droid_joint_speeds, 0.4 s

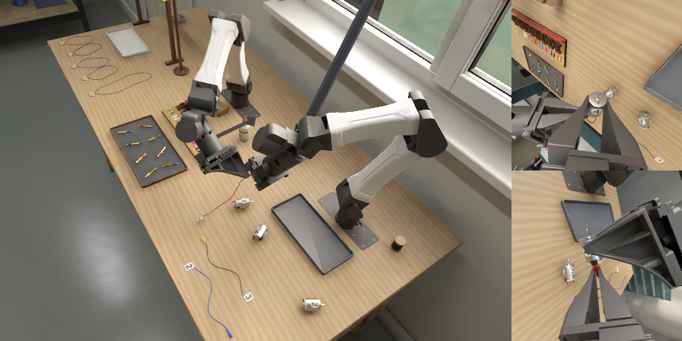R joints 42 19 102 23 46 57, 283 92 123, -15 79 -59, 9 60 79, 6. L joints 31 -25 131 43 76 45, 239 108 120, 29 -47 -83, -9 86 -51, 27. Camera 657 628 890, -40 -52 -75, -84 54 6

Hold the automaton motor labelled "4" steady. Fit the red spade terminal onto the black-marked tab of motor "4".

[0.00, 0.00, -0.01, 0.03, 0.00, -0.01, 1.00, 0.01, 0.00, 0.00, 0.01, -0.01, 0.00, 0.77]
